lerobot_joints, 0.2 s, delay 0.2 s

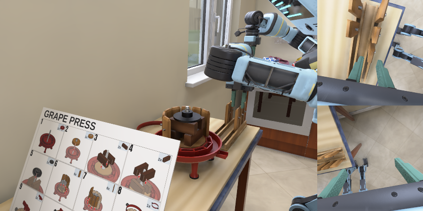R joints 152 55 -93 100 -67 109 -131, 466 -310 1114, 0 0 -100, 0 -100 0, 110. L joints 133 17 -93 109 101 -87 2, 415 12 948, 0 0 -100, -100 -1 0, 30. Torso joints 367. Base. Camera 149 1008 1264, 55 -78 -31, -82 -57 -1
{"right_j1.pos": 151.8, "right_j2.pos": 54.7, "right_j3.pos": -93.0, "right_j4.pos": 100.0, "right_j5.pos": -67.1, "right_j6.pos": 109.1, "right_j7.pos": -131.3, "right_grip.pos": 100, "left_j1.pos": 132.6, "left_j2.pos": 16.8, "left_j3.pos": -93.2, "left_j4.pos": 108.6, "left_j5.pos": 101.5, "left_j6.pos": -86.7, "left_j7.pos": 1.8, "left_grip.pos": 27, "t1.pos": 367.0, "forward.pos": 0.0, "left.pos": 0.0, "turn_left.pos": 0.0}

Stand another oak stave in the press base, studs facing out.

{"right_j1.pos": 151.8, "right_j2.pos": 54.8, "right_j3.pos": -93.0, "right_j4.pos": 100.0, "right_j5.pos": -67.1, "right_j6.pos": 109.1, "right_j7.pos": -131.3, "right_grip.pos": 100, "left_j1.pos": 129.4, "left_j2.pos": 16.8, "left_j3.pos": -95.2, "left_j4.pos": 109.2, "left_j5.pos": 98.0, "left_j6.pos": -84.5, "left_j7.pos": 2.3, "left_grip.pos": 0, "t1.pos": 367.0, "forward.pos": -0.1, "left.pos": 0.1, "turn_left.pos": 0.0}
